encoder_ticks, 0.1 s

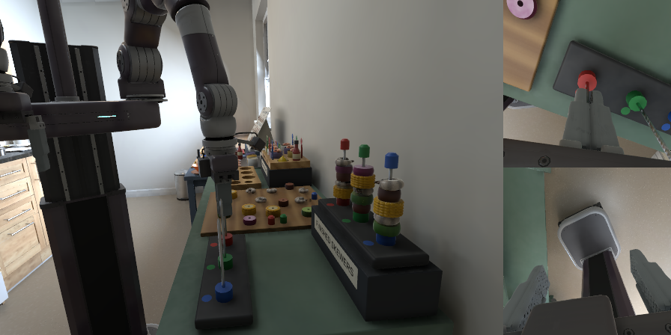R joints -17 12 25 128 0 14 32, 309 -114 231, 0 0 -100, -26 -97 0, 94. L joints 6 34 49 76 0 21 -113, 437 231 102, -1 0 -100, 96 -30 -1, 4. Torso joints 885. Base. Camera 921 -23 317, -81 55 -23, 57 82 -4
1859,2188,2335,3505,2049,2211,2407,94,2119,2432,2605,2916,2044,2291,762,4,885,0,0,2048

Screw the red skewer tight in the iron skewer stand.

1859,2189,2335,3504,2049,2212,2406,94,2120,2438,2599,2910,2055,2298,415,0,885,0,0,2048
